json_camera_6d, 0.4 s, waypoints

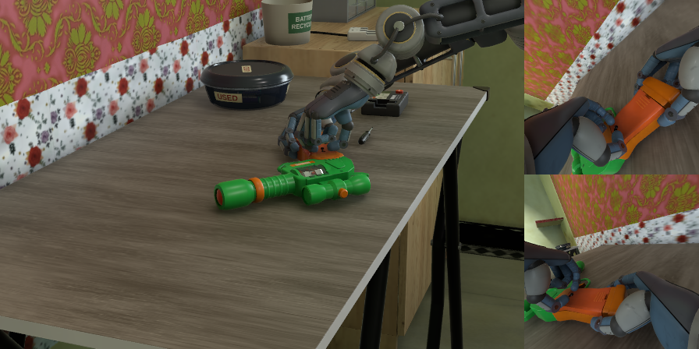R 81 -43 1418, 10 72 -69, -99 5 -9, 42, tips 13 13 104, 20 67 106, 5 68 105, -8 36 47. L 94 -34 1350, -4 95 31, 96 -4 27, 6, tips 14 -26 90, 15 -53 92, 5 -36 62, -9 -34 56. Camera 446, -2 -94 -33
{"right": {"position": [0.081, -0.043, 1.418], "rotation": [0.028, -0.694, -0.719, -0.995, 0.053, -0.090], "gripper": 0.042, "thumb": [0.013, 0.013, 0.104], "index": [0.020, 0.067, 0.106], "middle": [0.005, 0.068, 0.105], "ring": [-0.008, 0.036, 0.047]}, "left": {"position": [0.094, -0.034, 1.350], "rotation": [-0.269, -0.308, 0.913, 0.962, -0.043, 0.268], "gripper": 0.006, "thumb": [0.014, -0.026, 0.090], "index": [0.015, -0.053, 0.092], "middle": [0.005, -0.036, 0.062], "ring": [-0.009, -0.034, 0.056]}}

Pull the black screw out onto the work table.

{"right": {"position": [0.081, -0.043, 1.418], "rotation": [0.028, -0.694, -0.719, -0.995, 0.052, -0.089], "gripper": 0.027, "thumb": [0.014, 0.033, 0.100], "index": [0.019, 0.059, 0.105], "middle": [0.005, 0.059, 0.103], "ring": [-0.008, 0.035, 0.048]}, "left": {"position": [0.094, -0.031, 1.352], "rotation": [-0.268, -0.308, 0.913, 0.962, -0.043, 0.268], "gripper": 0.001, "thumb": [0.015, -0.029, 0.091], "index": [0.015, -0.048, 0.092], "middle": [0.005, -0.037, 0.062], "ring": [-0.009, -0.034, 0.056]}}
